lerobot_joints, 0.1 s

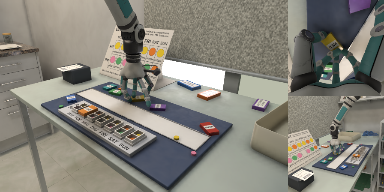R joints -15 67 75 1 38 -136, 654 166 31, -1 1 -100, -87 49 1, 49, tips 0 -51 147, 111 -36 130, 13 19 147, -12 19 147, 7 2 133. Torso joints 896. Base. Camera 151 -470 383, 61 69 -40, 75 -66 -1
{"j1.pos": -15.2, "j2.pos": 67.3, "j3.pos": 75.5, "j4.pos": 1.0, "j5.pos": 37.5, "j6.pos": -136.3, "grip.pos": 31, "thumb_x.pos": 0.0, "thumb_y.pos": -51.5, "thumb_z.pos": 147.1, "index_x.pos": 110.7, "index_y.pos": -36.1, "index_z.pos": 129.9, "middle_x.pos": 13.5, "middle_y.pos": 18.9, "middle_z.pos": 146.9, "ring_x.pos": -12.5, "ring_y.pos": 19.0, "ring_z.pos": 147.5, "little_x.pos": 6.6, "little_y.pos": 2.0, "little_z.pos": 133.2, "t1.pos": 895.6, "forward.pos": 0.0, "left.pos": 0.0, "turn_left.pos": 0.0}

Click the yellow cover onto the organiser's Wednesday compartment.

{"j1.pos": -15.3, "j2.pos": 65.1, "j3.pos": 77.2, "j4.pos": 1.0, "j5.pos": 38.0, "j6.pos": -136.0, "grip.pos": 21, "thumb_x.pos": 0.0, "thumb_y.pos": -41.6, "thumb_z.pos": 145.3, "index_x.pos": 111.4, "index_y.pos": -36.4, "index_z.pos": 129.1, "middle_x.pos": 11.6, "middle_y.pos": 12.3, "middle_z.pos": 144.2, "ring_x.pos": -10.6, "ring_y.pos": 11.4, "ring_z.pos": 144.6, "little_x.pos": 6.6, "little_y.pos": 1.4, "little_z.pos": 133.1, "t1.pos": 895.7, "forward.pos": -0.2, "left.pos": -0.2, "turn_left.pos": 0.0}
